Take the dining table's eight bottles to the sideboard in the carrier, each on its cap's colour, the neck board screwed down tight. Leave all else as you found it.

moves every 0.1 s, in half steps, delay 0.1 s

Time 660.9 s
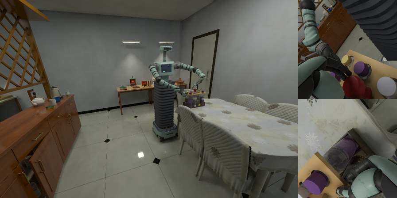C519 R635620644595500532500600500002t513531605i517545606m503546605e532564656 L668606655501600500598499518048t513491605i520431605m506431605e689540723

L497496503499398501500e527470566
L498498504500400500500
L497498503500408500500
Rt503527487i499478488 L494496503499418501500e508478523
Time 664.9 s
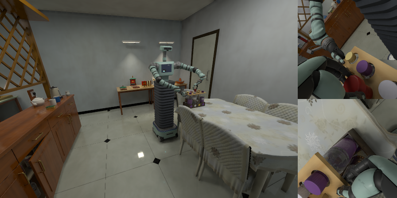C519 R636620644595500532500600500002t512531605i517545606m503546605e532564657 L668605655499600499598501518031t521483604i520439605m504440605e690540727

L497496503501522499500t490463484i498521493m501517493
R497496503 L497496503500494500500
hold
Lt489462484
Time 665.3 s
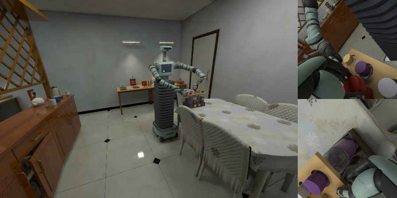C519 R635620644595500532500600500002t512531605i517545606m503546605e532564656 L668605655499600499599501514031t519483604i520439605m504440605e689541724

L497496503500502500500
hold
L496496501500508500500t489462483
L496496501500522500500
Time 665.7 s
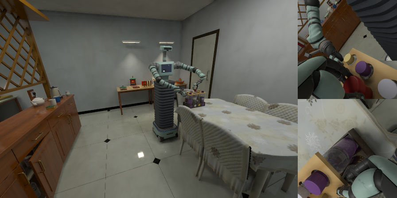C519 R635620644595500532500600500002t512531605i517545606m503546605e532564657 L668605655499600499599501514031t518483604i520439605m504440605e690541725

L496496501500534500500
L496496501500540500500t488462483
L496496498499540499500i498517495m501519492
L493496498499538499500t494463484i499512497m501520492
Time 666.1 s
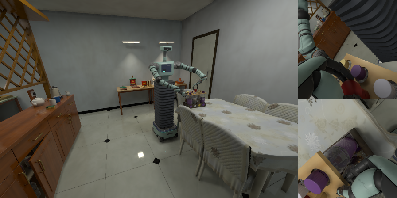C519 R635620644595500532500600500002t512531605i517545606m503546605e531564656 L669605655499600499600501491026t508482604i520448603m505438605e687542720

L490496498500534500500t501465485i500502500m499520492
Rt505528487i499479490 Lt504467487i499502500m498516494
Lt505466486i499501499
hold
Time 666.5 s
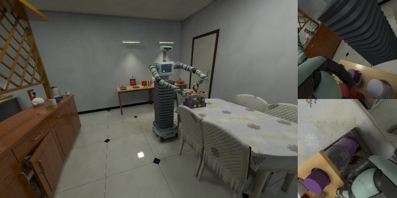C519 R635620643595500532500600500002t512530605i517545606m503546605e531564656 L669606655499600499596501474019t504480603i518456601m507442605e685542716

L487494498500502500500t505467486i500501499
Lt505467487
Lt506467486m498516493
L487494498499506499500
